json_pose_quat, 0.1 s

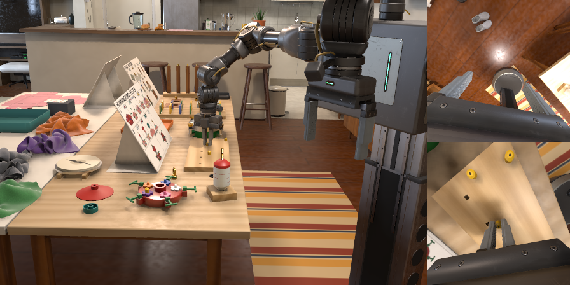R 213 -685 39, 0 -1 -100, -60 80 0, 13. L 544 295 369, 0 0 -100, 0 -100 0, 110. Base. Camera 1104 792 597, -50 -81 -31, -85 52 2
{"right": {"position": [0.213, -0.685, 0.039], "rotation": [0.002, 0.319, -0.948, 0.003], "gripper": 0.013}, "left": {"position": [0.544, 0.295, 0.369], "rotation": [0.000, 1.000, 0.000, -0.001], "gripper": 0.110}, "base": [0.000, 0.000, 0.000]}

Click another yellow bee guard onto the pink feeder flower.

{"right": {"position": [0.221, -0.678, 0.065], "rotation": [-0.001, 0.324, -0.946, -0.001], "gripper": 0.000}, "left": {"position": [0.544, 0.295, 0.370]}}
